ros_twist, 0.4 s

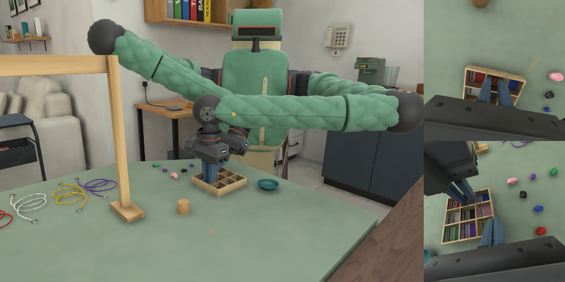R 566 -104 24, 55 -45 -71, -64 -77 0, 2. L 662 -110 20, -2 2 -100, -63 -77 0, 14. Camera 1390 4 373, -94 -14 -30, -15 99 1

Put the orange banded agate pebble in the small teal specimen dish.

right_twist: {linear: {x: 0.000, y: -0.001, z: 0.000}, angular: {x: 0.00, y: 0.00, z: 0.02}}
right_gripper: {position: 0.000}
left_twist: {linear: {x: 0.001, y: -0.001, z: -0.007}, angular: {x: -0.01, y: -0.03, z: 0.00}}
left_gripper: {position: 0.015}
